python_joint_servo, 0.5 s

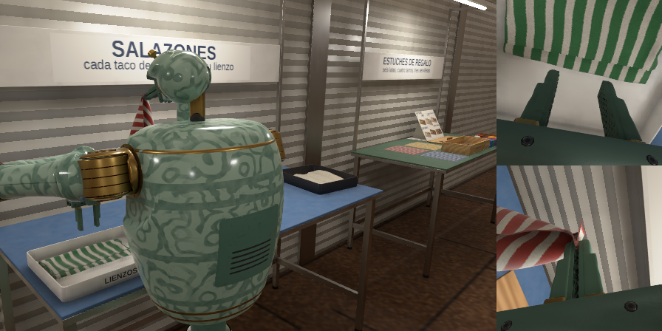R joints 74 -10 -2 108 119 150 31, 568 -150 524, 89 18 -42, 43 2 90, 2. L joints 83 36 -86 105 115 -109 107, 445 143 138, 0 0 -100, 5 -100 0, 42. Torso joints 403. Base. Camera -802 590 643, 72 -65 -24, -66 -75 2
right.servo_j([1.292, -0.170, -0.039, 1.891, 2.081, 2.613, 0.539])
right.gripper.move(0.002)
left.servo_j([1.451, 0.621, -1.506, 1.825, 2.013, -1.902, 1.865])
left.gripper.move(0.042)
torso.move(0.403)
base.move(0.000, 0.000, 0.000)

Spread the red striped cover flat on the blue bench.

right.servo_j([1.292, -0.171, -0.040, 1.891, 2.081, 2.612, 0.541])
right.gripper.move(0.000)
left.servo_j([1.451, 0.622, -1.505, 1.825, 2.012, -1.901, 1.864])
base.move(-0.004, -0.109, 0.004)
